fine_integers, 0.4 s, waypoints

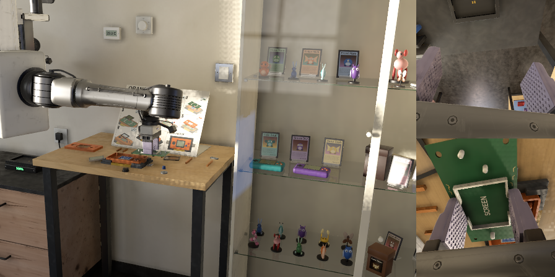R 430 -307 59, 0 -1 -100, -94 -35 0, 50. L 412 443 262, 0 0 -100, 0 -100 0, 94. Base. Camera -774 -1432 527, 79 56 -25, 58 -81 3
43049,-30652,5904,25811,-17844,69,5041,41230,44288,26200,31415,10,-4,9400,0,0,0

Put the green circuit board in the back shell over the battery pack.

37530,-23288,5304,25432,-18474,-48,4691,41246,44304,26210,31416,9,3,9400,-10,11,-1
